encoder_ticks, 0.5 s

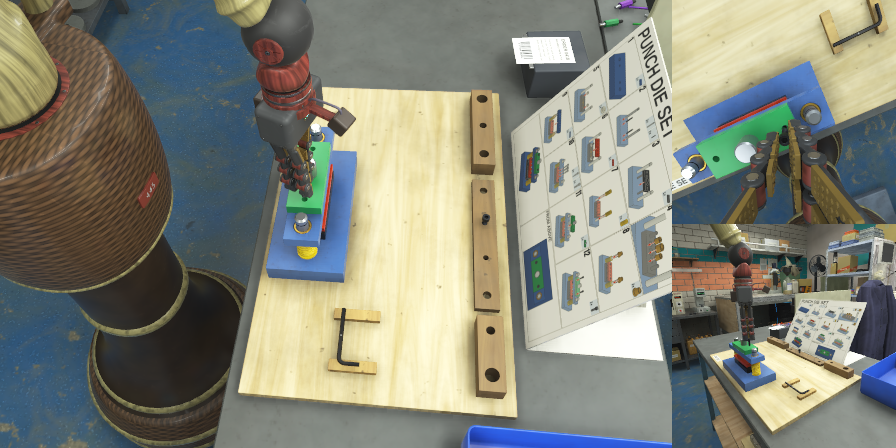R joints -4 0 54 98 0 29 -164, 474 31 1057, 0 0 -100, -21 -98 0, 10. Torso joints 424. Base. Camera 713 -472 1774, -19 51 -84, 96 28 -5
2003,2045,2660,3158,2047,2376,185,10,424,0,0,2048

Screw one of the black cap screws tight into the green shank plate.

2003,2059,2669,3151,2046,2358,186,7,424,0,0,2048
